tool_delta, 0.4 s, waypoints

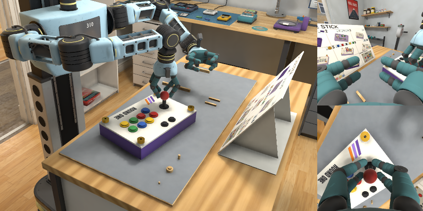R 37 561 1030, -2 100 8, 99 0 17, 8, tips 18 -13 128, 19 11 127, -19 22 131, -19 -22 131. L 203 502 1135, 21 7 -97, -98 0 -21, 39, tips 18 28 112, 19 -28 112, -19 -27 112, -19 27 112. Base. Camera 679, 2 52 86, 100 -3 0

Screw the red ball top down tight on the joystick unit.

R493513499492500594517t500493503i500510504m500497500r500503500 L500500500500500500499t500500500i500500500m500499500r500500500 B500500500
